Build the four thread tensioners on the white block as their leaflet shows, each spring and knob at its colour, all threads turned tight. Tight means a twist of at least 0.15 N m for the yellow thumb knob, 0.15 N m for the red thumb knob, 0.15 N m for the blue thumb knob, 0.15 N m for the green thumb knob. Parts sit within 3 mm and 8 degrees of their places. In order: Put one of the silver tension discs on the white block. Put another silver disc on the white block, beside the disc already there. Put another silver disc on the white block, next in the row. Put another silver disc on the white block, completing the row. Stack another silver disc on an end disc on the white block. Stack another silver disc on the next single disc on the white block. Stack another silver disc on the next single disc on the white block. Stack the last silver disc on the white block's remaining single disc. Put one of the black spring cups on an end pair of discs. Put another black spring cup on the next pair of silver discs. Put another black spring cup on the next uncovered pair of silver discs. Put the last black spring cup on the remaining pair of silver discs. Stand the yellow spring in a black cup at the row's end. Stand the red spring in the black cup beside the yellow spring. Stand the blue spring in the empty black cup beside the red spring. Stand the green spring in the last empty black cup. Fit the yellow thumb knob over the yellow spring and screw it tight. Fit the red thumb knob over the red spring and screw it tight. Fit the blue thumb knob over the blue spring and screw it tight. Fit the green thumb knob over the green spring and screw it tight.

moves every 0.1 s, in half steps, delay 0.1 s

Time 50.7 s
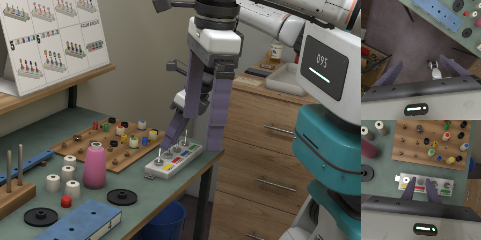C521 R506658618469594514542500591034e537568680 L519593476500600500476500597128e591541459

R413486528500500497500
R405500532498500496500
R405502532498500496503
R405500532
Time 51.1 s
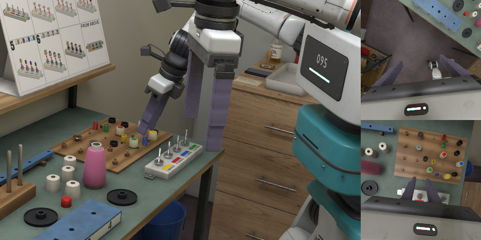C521 R490655624472595513542500591034e538569681 L519593476500600500476500597128e591541459

R403500531498500499500e484502481
R403500531498500499500e482500477
R405500532498500499500e475504467
R406500531498500499500
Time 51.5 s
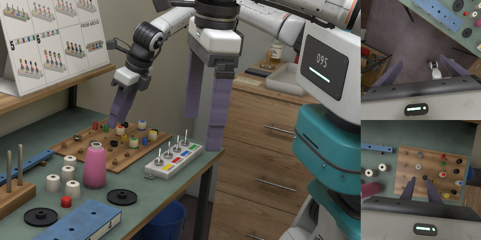C521 R466655632475596512543500590037e533570675 L519593476500600500476500597128e591541459

R407504529498500499500
R417520526
R432538522500500500500
R461546513
